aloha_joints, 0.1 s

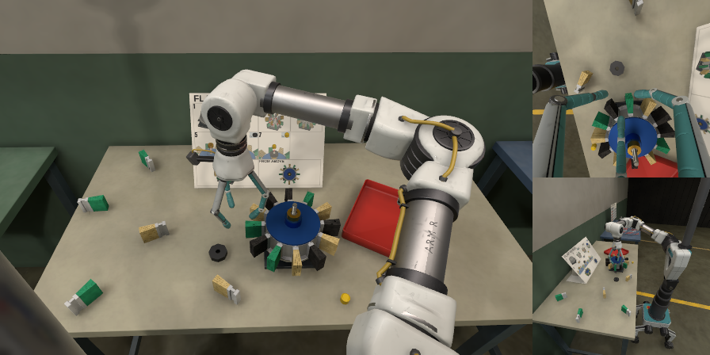R joints 112 33 -95 99 -75 92 -77, 486 -47 162, 0 0 -100, 80 -60 0, 56, tips 0 -35 200, 30 17 199, -30 17 199. Torso joints 296. Base. Camera -2 -86 752, 72 -4 -69, -5 -100 1
[1.954, 0.573, -1.654, 1.731, -1.307, 1.611, -1.351, 0.32, 0.000, -0.035, 0.200, 0.030, 0.017, 0.199, -0.030, 0.017, 0.199, 0.296, 0.000, 0.000, 0.000]

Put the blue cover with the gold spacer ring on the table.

[1.991, 0.696, -1.649, 1.735, -1.290, 1.670, -1.505, 0.32, 0.000, -0.035, 0.200, 0.030, 0.017, 0.199, -0.030, 0.017, 0.199, 0.298, 0.000, 0.000, 0.000]
